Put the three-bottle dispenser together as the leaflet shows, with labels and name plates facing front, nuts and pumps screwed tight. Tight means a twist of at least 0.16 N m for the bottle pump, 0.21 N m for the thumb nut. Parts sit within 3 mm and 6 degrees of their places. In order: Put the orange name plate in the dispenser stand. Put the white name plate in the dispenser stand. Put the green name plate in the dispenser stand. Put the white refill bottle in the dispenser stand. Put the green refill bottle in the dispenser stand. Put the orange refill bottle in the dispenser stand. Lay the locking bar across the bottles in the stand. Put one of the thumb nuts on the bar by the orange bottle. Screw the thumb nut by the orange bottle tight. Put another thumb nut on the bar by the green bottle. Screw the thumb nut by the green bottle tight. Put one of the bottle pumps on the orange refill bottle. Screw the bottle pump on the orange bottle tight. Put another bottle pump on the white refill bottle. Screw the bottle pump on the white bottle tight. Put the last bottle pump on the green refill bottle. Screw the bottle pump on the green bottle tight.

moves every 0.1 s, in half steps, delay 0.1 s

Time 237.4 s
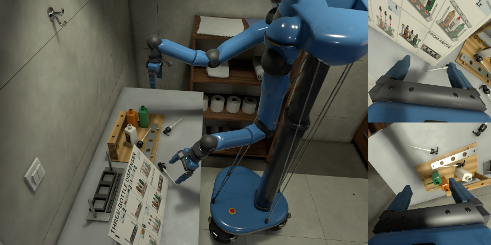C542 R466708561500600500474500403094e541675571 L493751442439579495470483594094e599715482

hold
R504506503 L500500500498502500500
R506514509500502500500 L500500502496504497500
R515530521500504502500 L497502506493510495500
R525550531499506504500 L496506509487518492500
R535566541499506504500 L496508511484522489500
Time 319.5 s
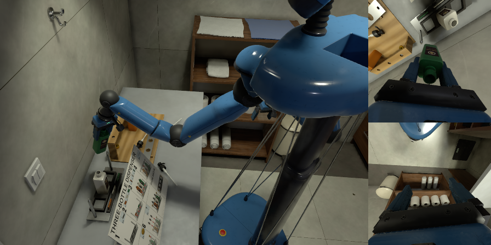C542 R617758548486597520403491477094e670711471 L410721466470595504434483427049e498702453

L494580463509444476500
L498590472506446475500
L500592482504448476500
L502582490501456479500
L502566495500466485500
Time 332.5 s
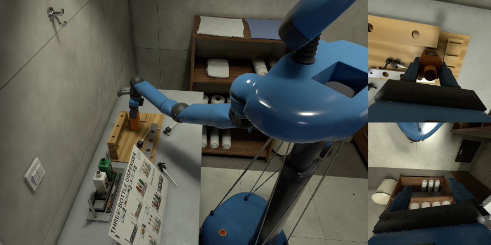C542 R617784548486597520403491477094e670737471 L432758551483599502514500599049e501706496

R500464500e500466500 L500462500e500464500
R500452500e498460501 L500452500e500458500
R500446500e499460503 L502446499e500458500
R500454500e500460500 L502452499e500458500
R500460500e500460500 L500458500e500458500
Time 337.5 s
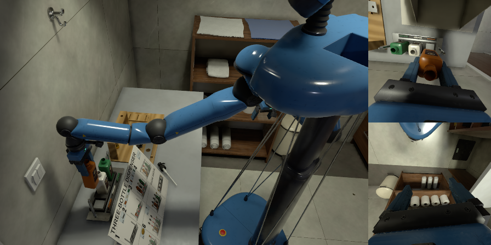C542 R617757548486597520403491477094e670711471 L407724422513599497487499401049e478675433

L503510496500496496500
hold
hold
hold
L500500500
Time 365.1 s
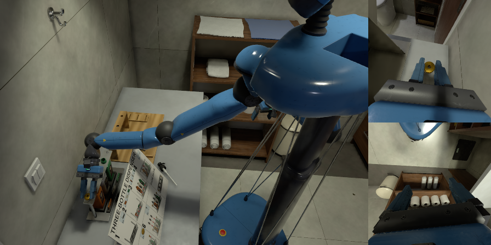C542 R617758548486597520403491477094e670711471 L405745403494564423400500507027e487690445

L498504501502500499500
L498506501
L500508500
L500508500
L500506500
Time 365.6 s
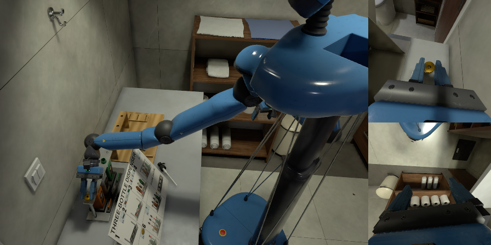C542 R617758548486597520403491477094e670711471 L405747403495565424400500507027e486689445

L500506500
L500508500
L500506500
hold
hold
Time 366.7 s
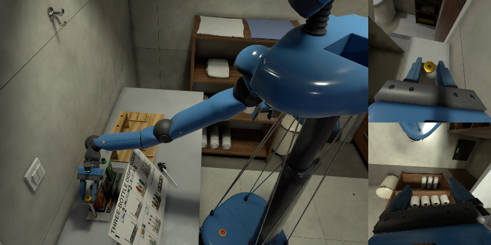C542 R617758548486597520403491477094e670711471 L405749403494565424400500507040e485688445

L500500500504498500500
L500500500515494500500
L502502499535488499500
L502504504557480500500
L501506506570474503500
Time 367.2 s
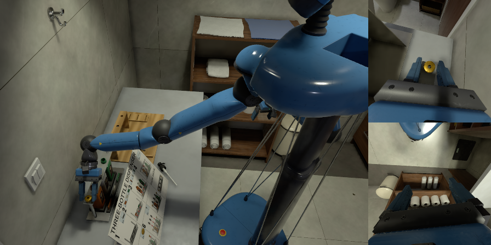C542 R617758548486597520403491477094e670711471 L405750403500578438400500500040e484686443

L501504506571468506500
L501502506567462511500
L501500506560452514500
L501500506544440513500
L499498503522430510500
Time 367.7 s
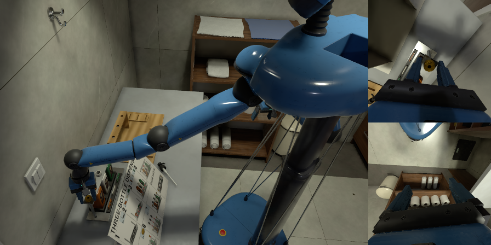C542 R617758548486597520403491477094e670711471 L406751405502600494407500463040e481679427

L500498500506424504500
L501500502502422499500
L501500502500422500500
L500500500500422500500
L500500500500420500500
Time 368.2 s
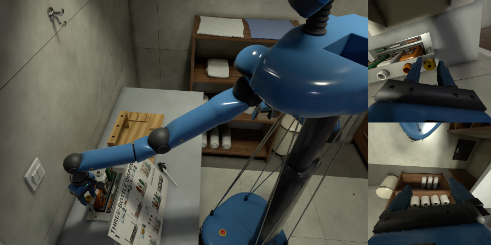C542 R617758548486597520403491477094e670711471 L405751405500600500456500410040e482680424

L500500500500420500500
L500500500500422500500
L500498500500422500500
L500498500500422500500
L502500499500422500500
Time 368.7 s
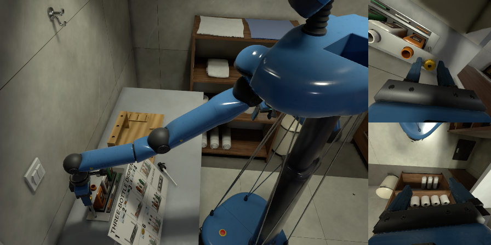C542 R617758548486597520403491477094e670711471 L405751405500600500531500405040e482680424

L502500499500420500500
L500500500500420500500
L500500500500422500500
L500500500500422500500
L500500500500422500500
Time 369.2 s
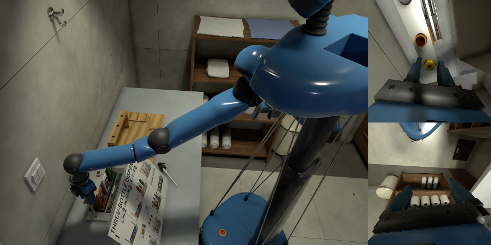C542 R617758548486597520403491477094e670711471 L405751405500600500588500452040e482680424

L500498500500420500500
L500498500500420500500
L500500500500422500500
L500500500500434500496
L500498500500456500500
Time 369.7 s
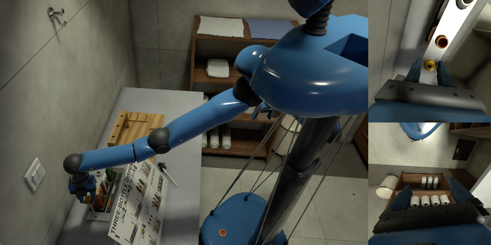C542 R617758548486597520403491477094e670711471 L405751405500600500598500518040e482680424

L500498500500476500474
L500500500500490500500
hold
hold
hold
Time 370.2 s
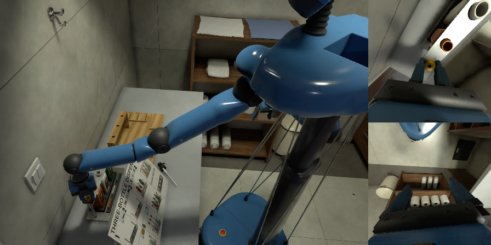C542 R617758548486597520403491477094e670711471 L405751405500600500592500540027e482679424

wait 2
L500500500500544500500
L500500500500586500500
L500500500500600500500
L500500500500600500500
L500500500500602500500
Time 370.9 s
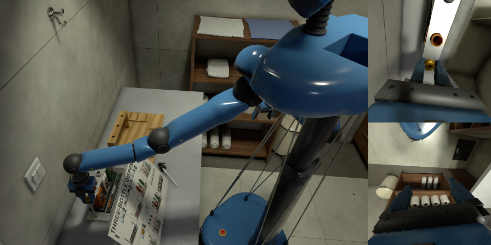C542 R617758548486597520403491477094e670711471 L405751405500600500599500489027e482679424

L500500500500602500500
L500500500500600500500
L500500500500600500500
L500500500502602499500
L500500500502602499500
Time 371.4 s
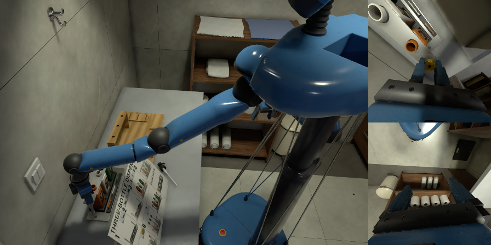C542 R617758548486597520403491477094e670711471 L405751405500600500556500417027e482680424

L500500500501600502500
L500500500501600502500
L500500500500602500500
L500500500500602500500
L500500500500600500500
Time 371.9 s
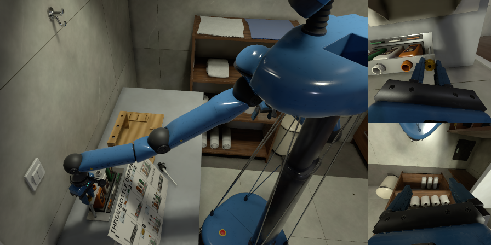C542 R617758548486597520403491477094e670711471 L405751405500600500454500411027e482680424

L500500500500600500500
L500500500500602500500
L500500500500602500500
L500500500500600500500
L500500500500600500500
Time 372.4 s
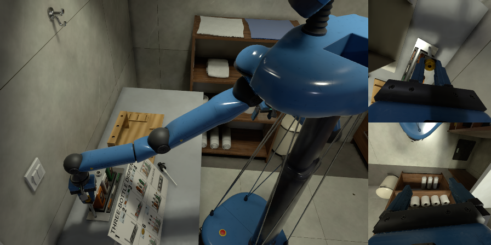C542 R617758548486597520403491477094e670711471 L405751405500600500401500488027e482680424

L500500500500602500500
L500500500500602500500
L500500500500600500500
L500500500500594500510
L500500500500558500509
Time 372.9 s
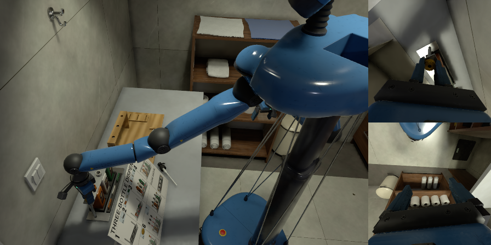C542 R617758548486597520403491477094e670711471 L405751405500600500434500575027e482680424

L500500500500520500500
hold
L500500500500492500500
L500500500500452500500
L500498500500412500500
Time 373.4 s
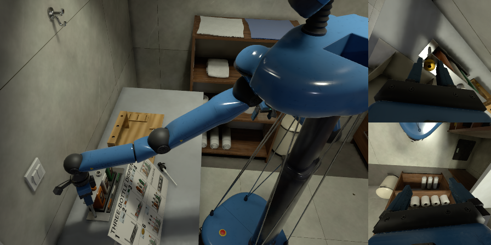C542 R617758548486597520403491477094e670711471 L405751405500600500455500589036e482680424

L500498500500396500500
L500498500500392500500
L500500500500392500500
L500500500500392500500
L502500499500392500500
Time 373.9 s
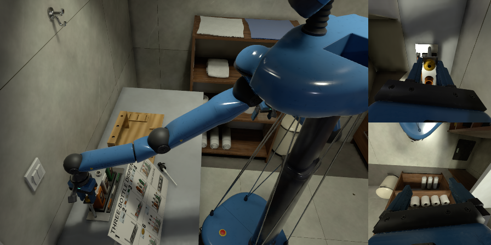C542 R617758548486597520403491477094e670711471 L405751405500600500403500524036e482680424

L502498499500390500500
L500500500500392500500
L500500500500392500500
L500500500500392500500
L500498500502392499500
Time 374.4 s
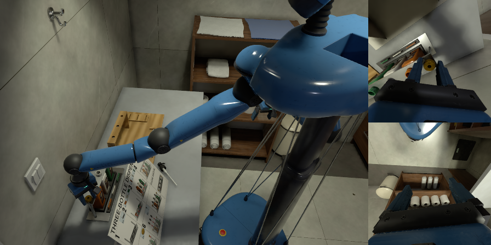C542 R617758548486597520403491477094e670711471 L405751405500600500438500421036e482680424

L500498500502392499500
L500498500500392500500
L502500499499392498500
L503500501499392498500
L500498500500390500500
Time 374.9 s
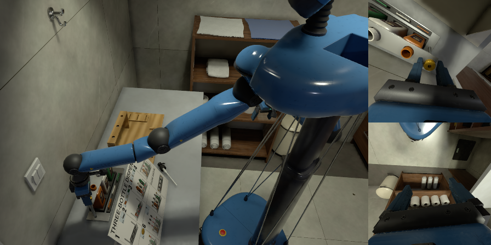C542 R617758548486597520403491477094e670711471 L405751405500600500536500407036e482679424

L500500500500392500500
L500500500500392500500
L500500500500392500500
L500500500500392500500
L500498500500392500500
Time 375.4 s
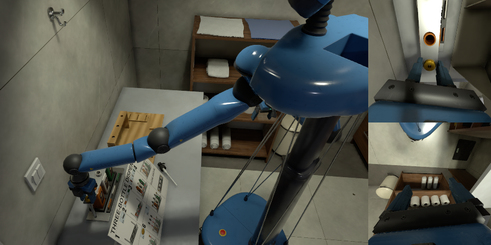C542 R617758548486597520403491477094e670711471 L405751405500600500599500485036e482679424

L500498500500392500500
L500500500500392500500
L500500500500392500500
L500500500499390498500
L500500500499392498500
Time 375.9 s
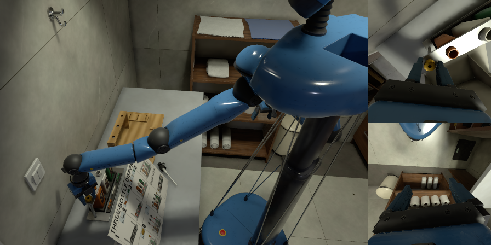C542 R617758548486597520403491477094e670711471 L405751405500600501571500570036e482679424

L500498500498400501500
L500500500498438501500
L501500502500478500500
hold
L502500499500500500478
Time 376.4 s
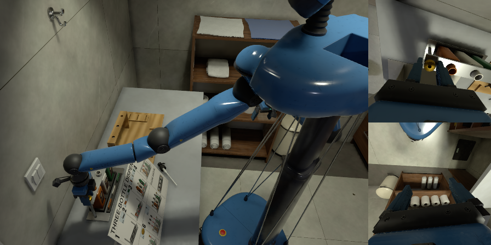C542 R617758548486597520403491477094e670711471 L405751405500600500498500600036e482679424

hold
L500498500
hold
hold
hold
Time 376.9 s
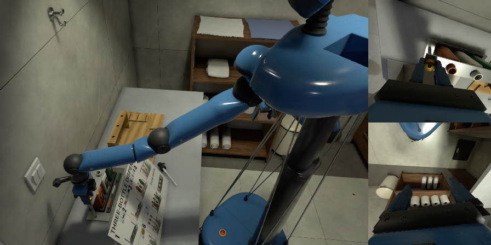C542 R617758548486597520403491477094e670711471 L405751405500600500498500600027e482680424

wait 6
L498496501500548500500
L498498501500594500500
L498498501500608500500
L498498501501608502500
L498498501501608502500
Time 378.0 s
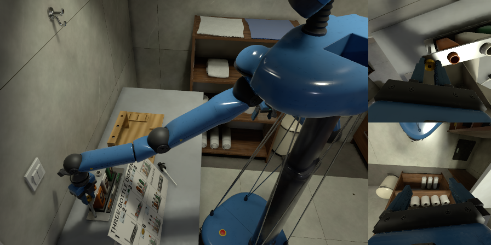C542 R617758548486597520403491477094e670711471 L405751405500600500560500580027e482679424

L500498500500608500500
L500498500500610500500
L498498501500610500500
L498498501500608500500
L498498501500608500500
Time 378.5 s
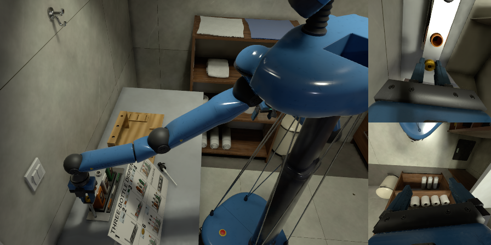C542 R617758548486597520403491477094e670711471 L405751405500600500599500488027e482680424

L500498500502608499500
L500498500502608499500
L500498500500608500500
L500498500501608502500
L498498501501608502500
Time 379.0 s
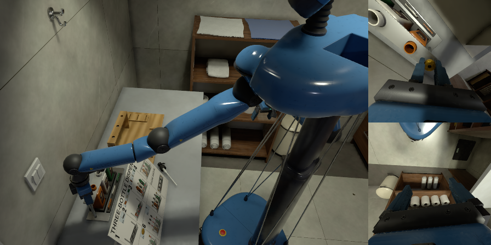C542 R617758548486597520403491477094e670711471 L405751405500600500540500408027e482679424

L500498500500608500500
L500498500500610500500
L500498500500610500500
L500498500501608502500
L500498500501608502500
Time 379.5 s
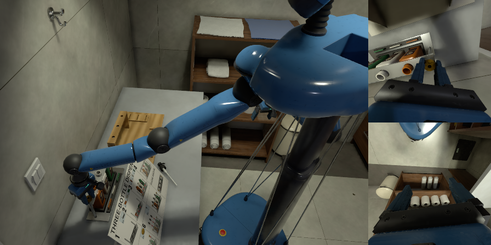C542 R617758548486597520403491477094e670711471 L405751405500600500441500419027e482679424

L500498500500608500500
L500498500500608500500
L500498500500610500500
L500498500500610500500
L500498500500608500500
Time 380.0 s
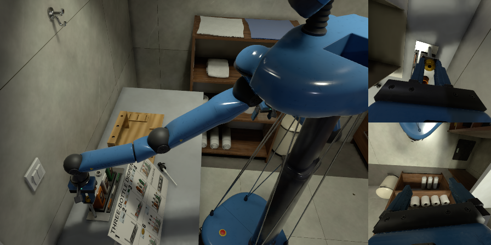C542 R617758548486597520403491477094e670711471 L405751405500600500401500510027e482679424

L500498500500608500500
L500498500500608500500
L500498500500600500510
L498498501500562500509
L498498501500522500500
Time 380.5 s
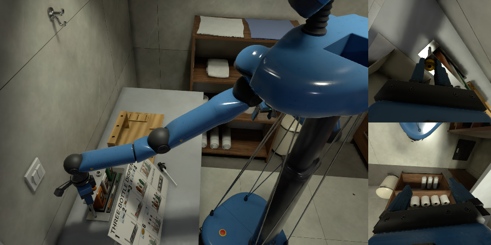C542 R617758548486597520403491477094e670711471 L405751405500600500451500587027e482680424

L500498500
L502500499502492499500
L502500499500452500500
L500500500500412500500
L501500502500396500500
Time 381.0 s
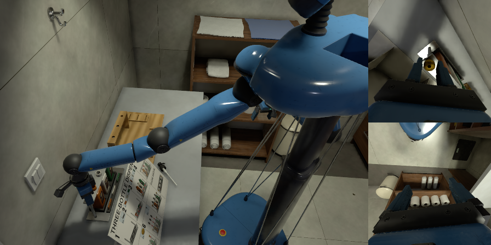C542 R617758548486597520403491477094e670711471 L405751405500600500435500576036e482679424

L500498500500392500500
L502500499500390500500
L502500499500392500500
L500500500499392498500
L500500500499392498500
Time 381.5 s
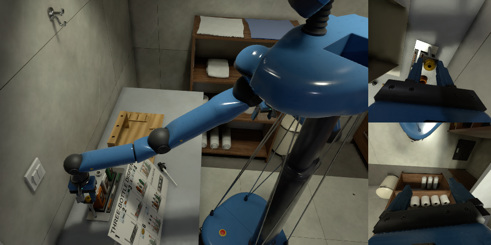C542 R617758548486597520403491477094e670711471 L405751405500600500402500483036e482680424

L500498500500392500500
L500500500500392500500
L500500500500390500500
L500498500500392500500
L503498501500392500500
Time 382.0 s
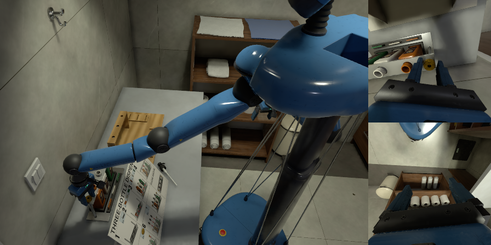C542 R617758548486597520403491477094e670711471 L405751405500600500466500406036e482679424

L500498500500392500500
L500500500500392500500
L500500500500392500500
L503500501500392500500
L500498500500392500500
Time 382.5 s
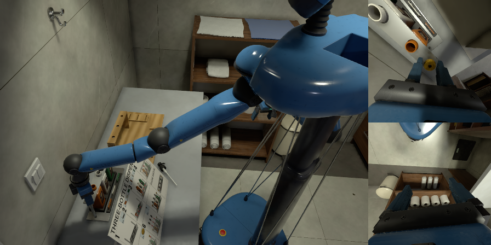C542 R617758548486597520403491477094e670711471 L405751405500600500564500423036e482679424

L500500500500392500500
L500500500500390500500
L500500500500392500500
L500498500500392500500
L500498500500392500500
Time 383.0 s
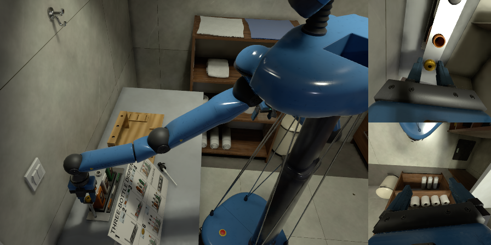C542 R617758548486597520403491477094e670711471 L405751405500600500599500516036e482679424

L500500500500392500500
L500500500500392500500
L500500500500392500500
L500500500500392500500
L500498500500398500500
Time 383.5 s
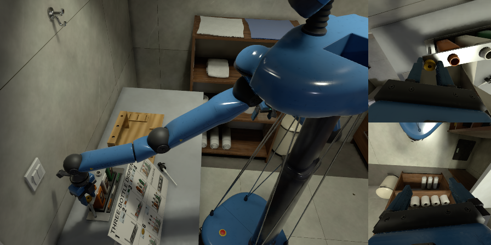C542 R617758548486597520403491477094e670711471 L405751405500600500536500593036e482679424

L500498500500438500500
L502500499500480500500
hold
L500500500500500500478
hold
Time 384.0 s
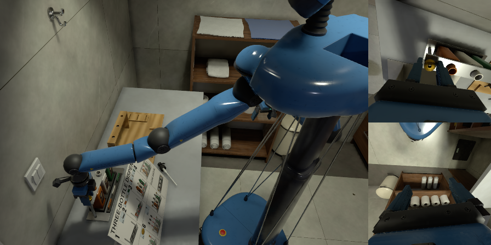C542 R617758548486597520403491477094e670711471 L405751405500600500499500600036e482679424

hold
hold
hold
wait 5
L502500499500546500500
L502500499500592500500
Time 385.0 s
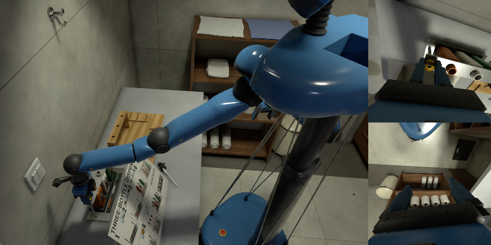C542 R617758548486597520403491477094e670711471 L405751405500600500504500600027e482679424

L502500499500608500500
L500500500500608500500
L500500500500608500500
L500500500500608500500
L500500500500608500500
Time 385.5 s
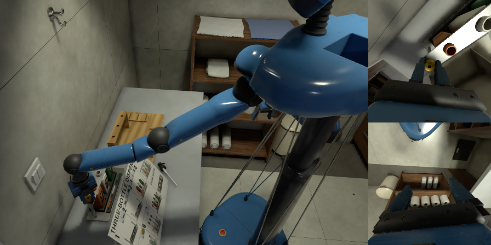C542 R617758548486597520403491477094e670711471 L405751405500600500587500549027e482679424

L499500498500608500500
L499500498500610500500
L499500498501608502500
L499500498500608500500
L499500498500608500500
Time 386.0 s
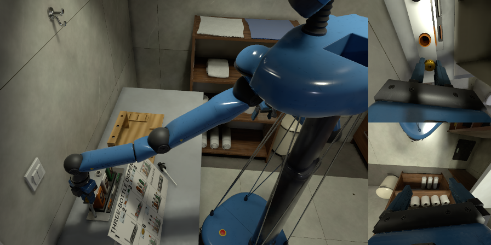C542 R617758548486597520403491477094e670711471 L405751405500600500586500449027e482679424

L499500498500608500500
L499500498500608500500
L497500499500608500500
L497500499500610500500
L497500499501610502500
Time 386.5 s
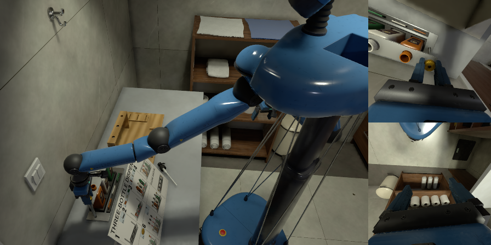C542 R617758548486597520403491477094e670711471 L406751405500600500500500400027e482679424

L498500501501608502500
L498500501500608500500
L498500501500608500500
L498502501500608500500
L498502501502608499500
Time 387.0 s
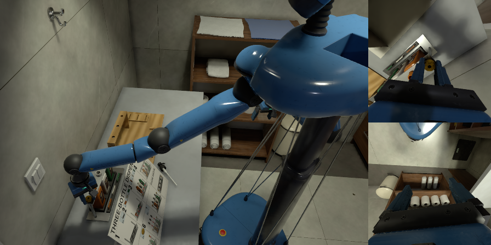C542 R617758548486597520403491477094e670711471 L406751405500600500419500441027e482679424

L498502501502610499500
L500502500500610500500
L500500500500608500500
L501500502500608500500
L501500502501608502500
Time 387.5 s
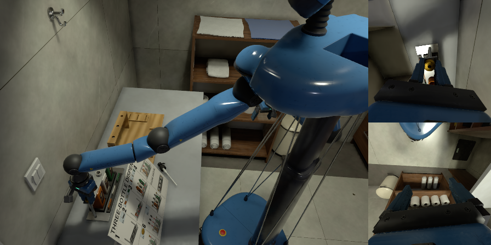C542 R617758548486597520403491477094e670711471 L405751405500600500413500549027e482679424

L501500502502602499510
L501500502502562499509
L500500500501520502500
hold
L500500500500500500500
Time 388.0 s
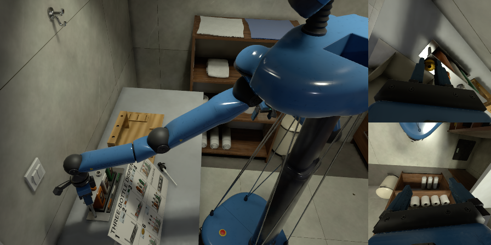C542 R617758548486597520403491477094e670711471 L405752405500600500455500589035e482679424

L500500500
L500500500500492500500
L500500500500454500500
L500498500500412500500
L500498500500394500500
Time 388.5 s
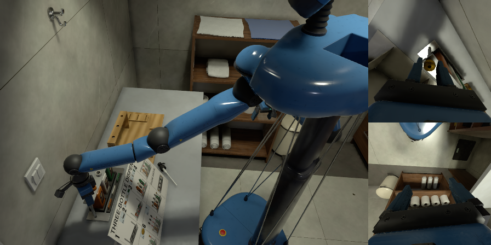C542 R617758548486597520403491477094e670711471 L405752405500600500435500576036e482679424

L500500500500392500500
L500500500500392500500
L500498500500392500500
L502500499500392500500
L502500499500392500500
